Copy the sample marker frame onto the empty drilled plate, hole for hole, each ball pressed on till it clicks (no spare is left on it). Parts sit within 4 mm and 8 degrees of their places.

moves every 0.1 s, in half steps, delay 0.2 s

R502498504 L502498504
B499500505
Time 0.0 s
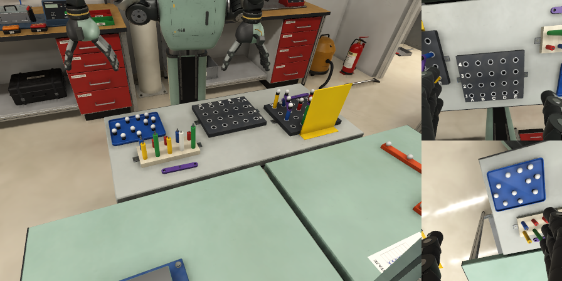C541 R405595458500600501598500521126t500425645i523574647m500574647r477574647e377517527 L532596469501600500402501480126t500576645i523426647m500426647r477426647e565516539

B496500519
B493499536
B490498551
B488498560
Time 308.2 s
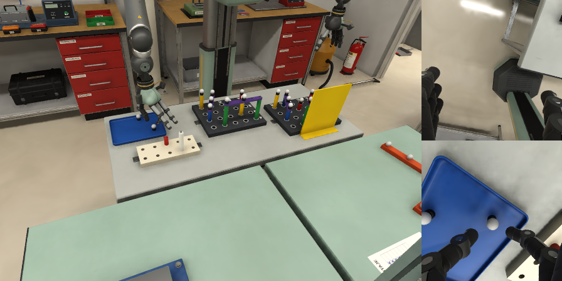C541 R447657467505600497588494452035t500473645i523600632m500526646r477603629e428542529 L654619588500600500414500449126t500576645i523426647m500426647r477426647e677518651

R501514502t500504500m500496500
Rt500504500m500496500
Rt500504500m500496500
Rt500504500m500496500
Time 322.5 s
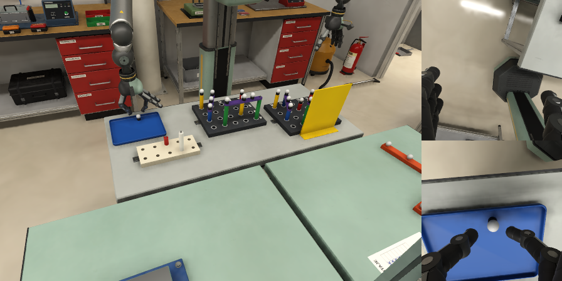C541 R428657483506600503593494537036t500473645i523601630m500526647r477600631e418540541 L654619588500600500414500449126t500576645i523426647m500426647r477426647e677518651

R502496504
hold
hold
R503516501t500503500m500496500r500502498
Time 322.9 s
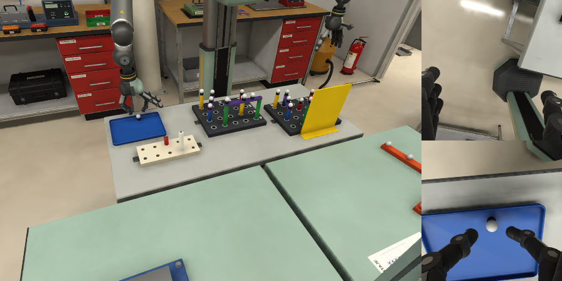C541 R428657483506600503593494537036t500473645i523601630m500526647r477600631e418540542 L654619588500600500414500449126t500576645i523426647m500426647r477426647e677518651

R504532500t500505500m500495500
R504526500m500495500
R503512503t500505500m500495500
Rt500505500m500495500r500503497
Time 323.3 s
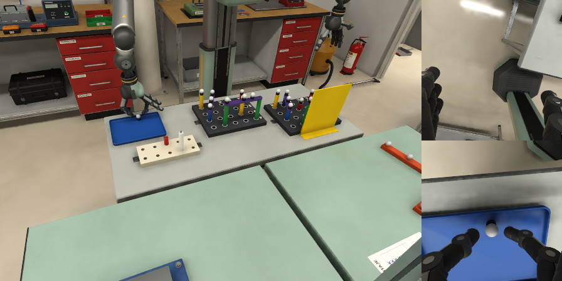C541 R428661483506600503593494537030t500475645i523601630m500523647r477600632e420541539 L654619588500600500414500449126t500576645i523426647m500426647r477426647e677518651

Rt500505500m500495500
Rt500505500m500495500
Rt500505500m500495500
Rt500505500m500495500
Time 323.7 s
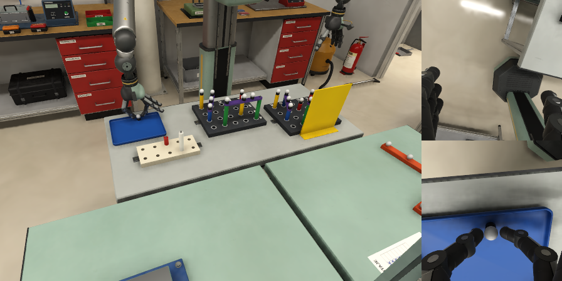C541 R429662483506600503593494537019t500481645i523601630m500518647r477599632e421541538 L654619588500600500414500449126t500576645i523426647m500426647r477426647e677518651

Rt500501500m500497499
Rt500504498i500499501m500492496r500501499
Ri500495504m500491496r500498502
Rt500506498i500493505m500490497r500496503
Ri500493505m500492498r500496503
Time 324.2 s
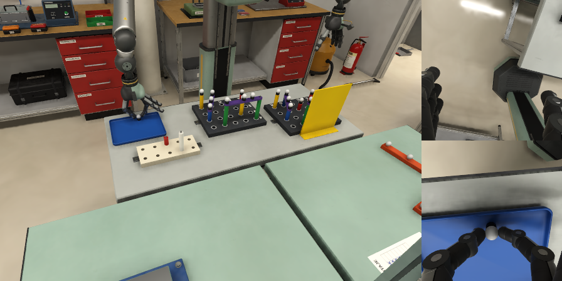C541 R429662483506600503593494537015t500483645i523601631m500515646r477598633e421541538 L654619588500600500414500449126t500576645i523426647m500426647r477426647e677518651

Ri500494505r500496503
Rt500506498i500493504r500495504
R501496502
R501484502499506498500
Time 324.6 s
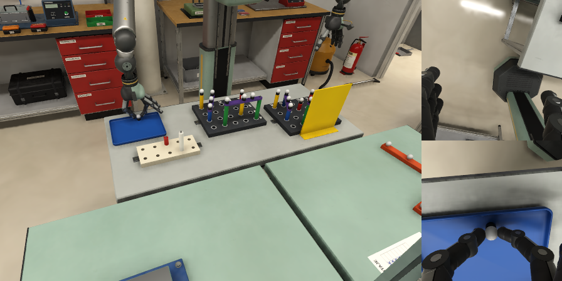C541 R429662483506600503593494537014t500483645i523594636m500515647r477594636e421541538 L654619588500600500414500449126t500576645i523426647m500426647r477426647e677518651

R505468502499510498500i500494503m500491497r500499500
R521452503500514500500
R539440504500518500500
R562436505500520500500r500497502
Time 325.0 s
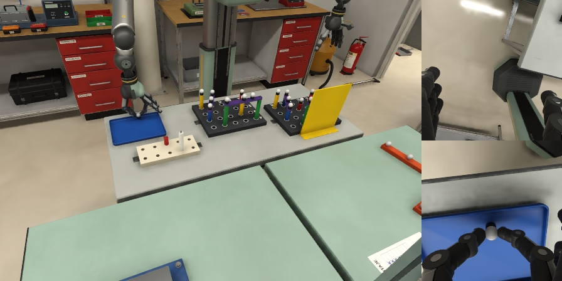C541 R429659483506600502594493533014t500483645i523587640m500515647r477590639e419540540 L654619587500600500414500449126t500576645i523426647m500426647r477426647e677518651

R579442505500520500500i500499501r500494503
R592448504500520500500
R597456504500520500500
R599460505499520498500r500497501
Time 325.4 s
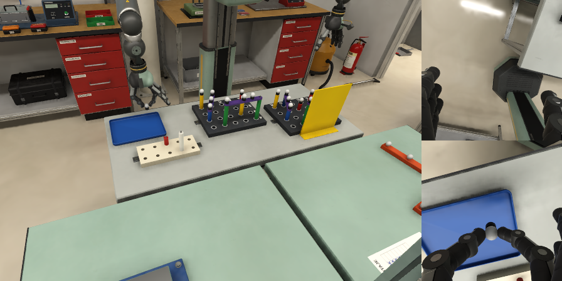C541 R441647483506600501598494520014t500483645i523583642m500515647r477588640e416539544 L654619588500600500414500449126t500576645i523426647m500426647r477426647e677518651

R596466506501520497500
R598468507502518499500
R598468507502518499500
R599468505501520497500
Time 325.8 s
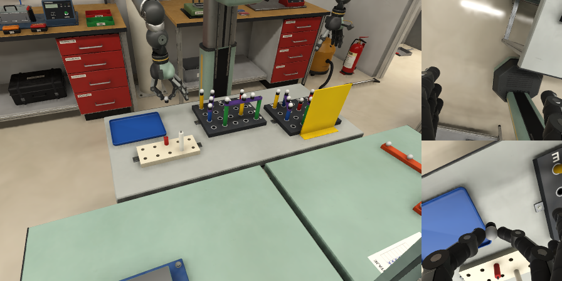C541 R462638484506600500600494505014t500483645i523583643m500515647r477582643e419538540 L654619588500600500414500449126t500576645i523426647m500426647r477426647e677518651

R597468506501520497500
R602466506500520500500
R600468507500520500500
R600468507501520497500
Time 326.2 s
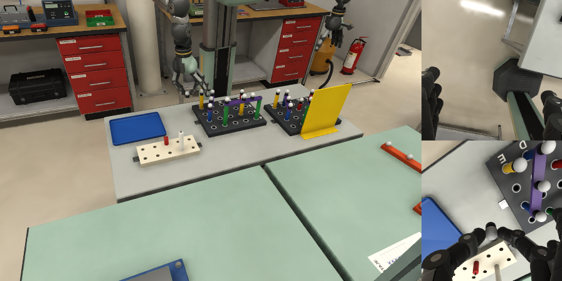C541 R484631484507600499599493490014t500483645i523583643m500515647r477582643e426537531 L654619588500600500414500449126t500576645i523426647m500426647r477426647e677518651

R598468507501520497500
R598468507500520500500
R600468507500520500500e580476450
R600468507502518499500e582462453
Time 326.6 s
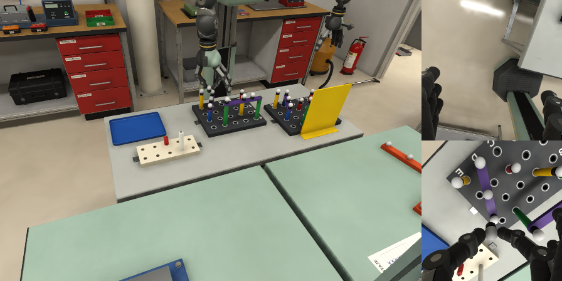C541 R505625485506600498597493476014t500483645i523583643m500515647r477582643e438535520 L654619588500600500414500449126t500576645i523426647m500426647r477426647e677518651

R600468507501518497500e592448460
R597474506500520500500e594450465
R597478506500520500500e594468470
R598494507499520498500
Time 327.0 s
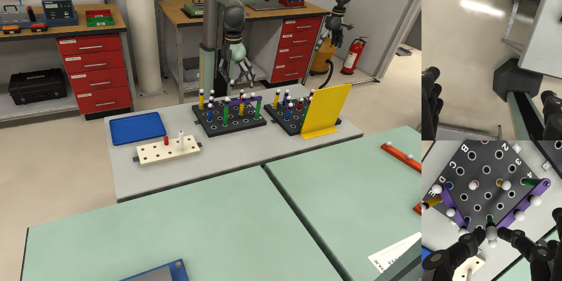C541 R527618486506600498592494462014t500483645i523583643m500515647r477582643e456527510 L654620588500600500414500449126t500576645i523426647m500426647r477426647e677518651

R593510505499520498500
R570530503500518500500
R544542504500518500500
R520540504499516498500
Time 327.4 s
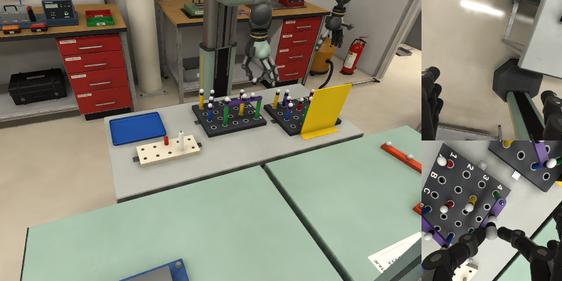C541 R548617486505600496585494448014t500483645i523583643m500515647r477582643e476524504 L654619588500600500414500449126t500576645i523426647m500426647r477426647e677518651

R503528503499512498500
R496512502
R498502501500502500500
hold
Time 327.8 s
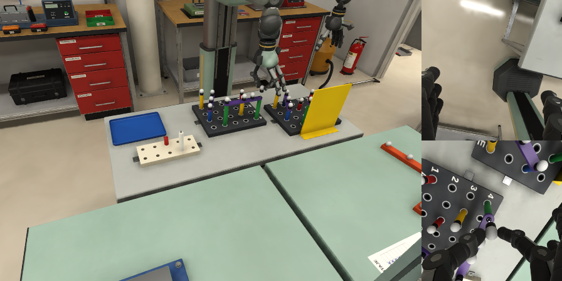C541 R555625487504600496579494438014t500483645i523583643m500515647r477582643e483529503 L654620588500600500414500449126t500576645i523426647m500426647r477426647e677518651

hold
hold
R496498502
R494498501
